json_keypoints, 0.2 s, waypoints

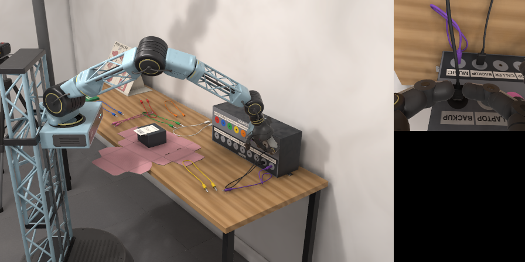R 944 -42 140, 30 26 -92, -61 79 2, 10, tips 0 -19 159, 30 94 177, 0 14 161, -30 95 176. Base. Camera 612 -1929 1112, 1 91 -42, 100 -1 0
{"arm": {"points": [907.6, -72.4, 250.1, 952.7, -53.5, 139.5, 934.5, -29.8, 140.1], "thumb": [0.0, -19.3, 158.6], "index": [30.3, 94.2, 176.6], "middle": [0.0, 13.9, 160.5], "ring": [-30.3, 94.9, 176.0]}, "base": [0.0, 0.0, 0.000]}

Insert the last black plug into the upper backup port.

{"arm": {"points": [910.6, -70.5, 250.8, 952.8, -47.6, 140.4, 940.6, -31.7, 140.8], "thumb": [0.0, 0.1, 146.0], "index": [30.3, 94.9, 176.2], "middle": [0.0, -17.1, 138.5], "ring": [-30.3, 95.5, 175.8]}}
